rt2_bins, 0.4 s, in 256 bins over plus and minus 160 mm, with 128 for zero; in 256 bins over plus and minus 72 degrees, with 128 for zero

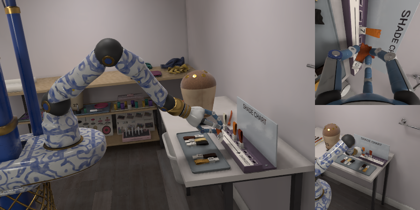R 702 -96 112, 85 -10 -52, 42 -47 77, 21, tips 0 -29 148, 11 8 148, -10 8 147. Camera 229 -1185 578, 19 94 -29, 97 -22 -8

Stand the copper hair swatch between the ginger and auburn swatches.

0 154 114 130 198 102 94 244 128 128 128 128 128 128 128 128 128
